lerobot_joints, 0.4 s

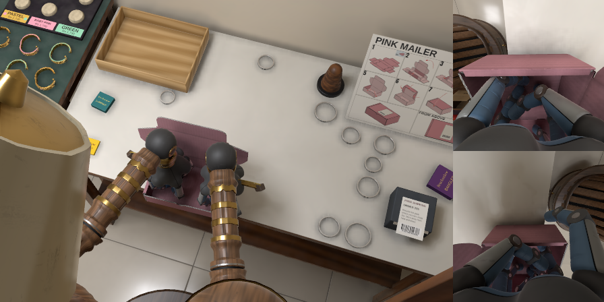R joints -26 3 6 88 0 -91 -116, 532 -68 841, 0 0 -100, -73 69 0, 0, tips 0 35 122, 57 0 179, 2 34 179, -36 -2 179. L joints -20 3 2 85 0 -88 -116, 533 99 815, 0 1 -100, 69 73 0, 0, tips 0 -35 122, 12 1 173, 4 -23 173, -22 7 173. Torso joints 623. Base. Camera 54 -245 2301, 39 13 -91, 30 -95 -1
{"right_j1.pos": -26.4, "right_j2.pos": 3.5, "right_j3.pos": 5.8, "right_j4.pos": 87.7, "right_j5.pos": -0.3, "right_j6.pos": -90.8, "right_j7.pos": -116.0, "right_grip.pos": 0, "right_thumb_x.pos": 0.0, "right_thumb_y.pos": 34.6, "right_thumb_z.pos": 122.1, "right_index_x.pos": 57.2, "right_index_y.pos": 0.0, "right_index_z.pos": 179.2, "right_middle_x.pos": 1.6, "right_middle_y.pos": 34.4, "right_middle_z.pos": 178.9, "right_ring_x.pos": -35.9, "right_ring_y.pos": -1.9, "right_ring_z.pos": 179.4, "left_j1.pos": -19.7, "left_j2.pos": 2.9, "left_j3.pos": 2.2, "left_j4.pos": 84.7, "left_j5.pos": -0.4, "left_j6.pos": -87.7, "left_j7.pos": -115.8, "left_grip.pos": 0, "left_thumb_x.pos": 0.0, "left_thumb_y.pos": -34.7, "left_thumb_z.pos": 121.7, "left_index_x.pos": 11.6, "left_index_y.pos": 0.6, "left_index_z.pos": 173.1, "left_middle_x.pos": 4.2, "left_middle_y.pos": -22.9, "left_middle_z.pos": 172.8, "left_ring_x.pos": -21.9, "left_ring_y.pos": 7.4, "left_ring_z.pos": 172.5, "t1.pos": 623.0, "forward.pos": 0.0, "left.pos": 0.0, "turn_left.pos": 0.0}

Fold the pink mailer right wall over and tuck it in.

{"right_j1.pos": -25.1, "right_j2.pos": 3.8, "right_j3.pos": 6.7, "right_j4.pos": 87.1, "right_j5.pos": -0.5, "right_j6.pos": -90.8, "right_j7.pos": -119.3, "right_grip.pos": 0, "right_thumb_x.pos": 0.0, "right_thumb_y.pos": 34.5, "right_thumb_z.pos": 122.1, "right_index_x.pos": 57.0, "right_index_y.pos": 0.0, "right_index_z.pos": 179.2, "right_middle_x.pos": -0.5, "right_middle_y.pos": 34.5, "right_middle_z.pos": 179.3, "right_ring_x.pos": -35.0, "right_ring_y.pos": 0.5, "right_ring_z.pos": 179.0, "left_j1.pos": -19.4, "left_j2.pos": 2.7, "left_j3.pos": 2.5, "left_j4.pos": 83.2, "left_j5.pos": -0.2, "left_j6.pos": -85.9, "left_j7.pos": -116.6, "left_grip.pos": 0, "left_thumb_x.pos": 0.0, "left_thumb_y.pos": -35.2, "left_thumb_z.pos": 121.7, "left_index_x.pos": 30.2, "left_index_y.pos": 0.3, "left_index_z.pos": 182.2, "left_middle_x.pos": 4.1, "left_middle_y.pos": -24.5, "left_middle_z.pos": 174.2, "left_ring_x.pos": -23.5, "left_ring_y.pos": 7.9, "left_ring_z.pos": 173.4, "t1.pos": 621.9, "forward.pos": -0.2, "left.pos": -0.1, "turn_left.pos": 0.0}
